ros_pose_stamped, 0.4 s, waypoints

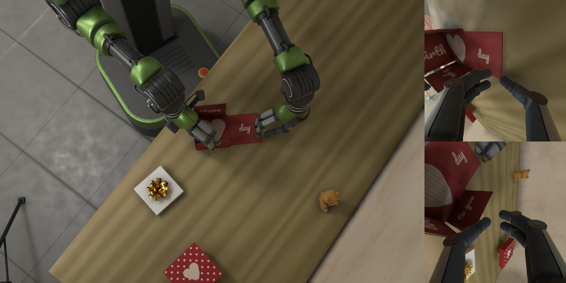R 575 -107 123, 74 28 -61, 57 23 79, 14, tips 0 -16 146, 12 15 146, -12 15 147. L 609 55 33, -7 -61 -79, 51 66 -56, 14, tips 0 16 146, 12 -15 146, -12 -15 146. Base. Camera 820 -270 1281, -21 14 -97, 54 84 1
right_pose: {position: {x: 0.5750, y: -0.1066, z: 0.1231}, orientation: {x: 0.506, y: 0.742, z: 0.361, w: 0.250}}
right_gripper: {position: 0.0144}
right_thumb: {thumb_x: 0.0000, thumb_y: -0.0162, thumb_z: 0.1458}
right_index: {index_x: 0.0115, index_y: 0.0151, index_z: 0.1462}
right_middle: {middle_x: -0.0115, middle_y: 0.0154, middle_z: 0.1466}
left_pose: {position: {x: 0.6091, y: 0.0548, z: 0.0325}, orientation: {x: 0.260, y: 0.909, z: -0.320, w: 0.051}}
left_gripper: {position: 0.0138}
left_thumb: {thumb_x: 0.0000, thumb_y: 0.0163, thumb_z: 0.1456}
left_index: {index_x: 0.0115, index_y: -0.0146, index_z: 0.1463}
left_middle: {middle_x: -0.0115, middle_y: -0.0146, middle_z: 0.1463}
base: {forward: 0.0000, left: 0.0000, turn_left: 0.000}

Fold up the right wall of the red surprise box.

right_pose: {position: {x: 0.5773, y: -0.1072, z: 0.1146}, orientation: {x: 0.507, y: 0.740, z: 0.364, w: 0.250}}
right_gripper: {position: 0.0147}
right_thumb: {thumb_x: 0.0000, thumb_y: -0.0168, thumb_z: 0.1457}
right_index: {index_x: 0.0115, index_y: 0.0157, index_z: 0.1467}
right_middle: {middle_x: -0.0115, middle_y: 0.0157, middle_z: 0.1467}
left_pose: {position: {x: 0.6087, y: 0.0556, z: 0.0314}, orientation: {x: 0.260, y: 0.910, z: -0.319, w: 0.051}}
left_gripper: {position: 0.0143}
left_thumb: {thumb_x: 0.0000, thumb_y: 0.0162, thumb_z: 0.1452}
left_index: {index_x: 0.0115, index_y: -0.0155, index_z: 0.1468}
left_middle: {middle_x: -0.0115, middle_y: -0.0155, middle_z: 0.1468}
